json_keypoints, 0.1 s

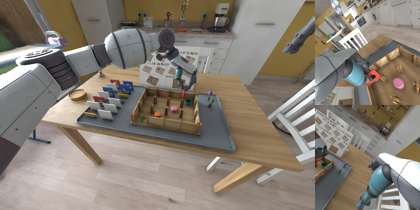R 693 -351 368, 0 0 -100, 100 0 0, 119, tips 21 -14 152, 30 130 154, 6 130 155. L 803 -22 141, 0 -7 -100, 4 100 -7, 0, tips 22 -48 152, 30 -69 153, 6 -68 154. Base. Head 12 42. Camera 262 17 475, 73 15 -67, 21 -98 0
{"right": {"points": [692.7, -350.6, 487.5, 623.4, -350.5, 367.4, 762.4, -350.5, 367.6], "thumb": [21.3, -13.6, 151.9], "index": [29.9, 129.6, 153.6], "middle": [5.7, 130.3, 154.5]}, "left": {"points": [803.4, -13.2, 260.3, 803.5, -12.0, 139.9, 802.6, -31.9, 141.3], "thumb": [21.5, -48.4, 152.0], "index": [29.5, -69.0, 153.3], "middle": [5.8, -68.1, 154.0]}, "base": [0.0, 0.0, 0.000], "head": [0.209, 0.734]}

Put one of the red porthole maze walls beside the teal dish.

{"right": {"points": [692.9, -350.3, 487.3, 623.5, -350.3, 367.2, 762.5, -350.3, 367.4]}, "left": {"points": [803.4, -13.2, 246.3, 803.5, -12.0, 125.9, 802.6, -31.9, 127.3], "thumb": [22.6, -61.3, 147.6], "index": [29.3, -61.2, 150.3], "middle": [6.5, -63.0, 152.0]}, "base": [0.1, 0.1, 0.000]}
